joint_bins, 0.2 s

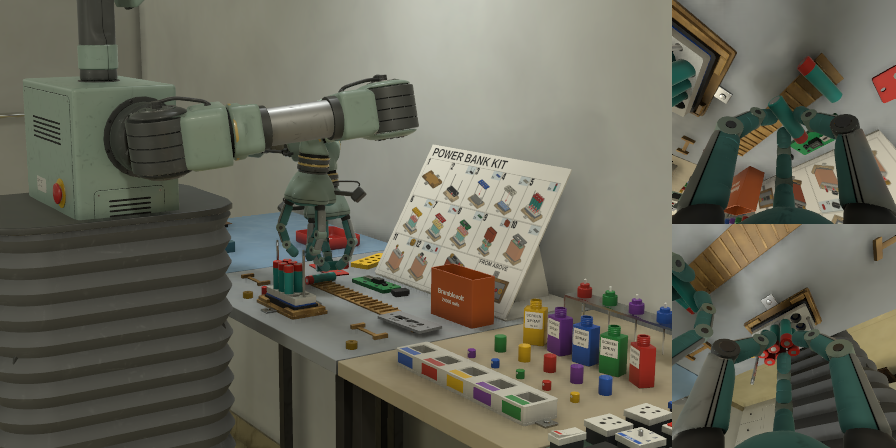R joints 97 16 -101 108 -108 92 31, 406 -10 111, -11 3 -99, -86 -51 8, 22, tips 0 -19 147, 17 10 147, -17 9 146. L joints 78 27 -85 95 -127 98 110, 510 69 57, 0 -16 -99, 31 94 -15, 20, tips 0 21 147, 13 -9 146, -14 -8 146. Torso joints 338. Base. Camera -588 -1786 577, 50 84 -20, 86 -51 -1

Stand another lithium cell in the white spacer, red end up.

116 154 149 131 131 112 160 47 128 128 128 128 128 128 128 128 128 123 137 139 134 149 105 71 9 128 128 128 128 128 128 128 128 128 128 128 128 128
